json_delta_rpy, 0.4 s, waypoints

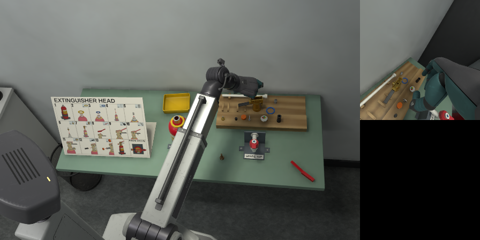R 731 -170 234, 21 5 -98, 30 -95 1, 24, tips 16 18 107, 16 78 105, 6 36 87, -9 31 79, -18 33 70. Base. Camera -228 -378 1557, 48 28 -83, 29 -95 -15

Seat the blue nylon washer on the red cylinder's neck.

{"arm": {"position": {"x": 59.3, "y": -75.2, "z": -137.2}, "rotation": {"roll": -1.0, "pitch": 4.9, "yaw": 8.8}, "thumb": {"thumb_x": 0.0, "thumb_y": -0.2, "thumb_z": 0.0}, "index": {"index_x": -0.2, "index_y": 0.1, "index_z": 0.0}, "middle": {"middle_x": 0.0, "middle_y": 0.2, "middle_z": -0.4}, "ring": {"ring_x": 0.0, "ring_y": -0.1, "ring_z": -0.3}, "little": {"little_x": 0.7, "little_y": -0.4, "little_z": -0.2}}, "base": {"forward": 0.1, "left": 0.0, "turn_left": 0.0}}
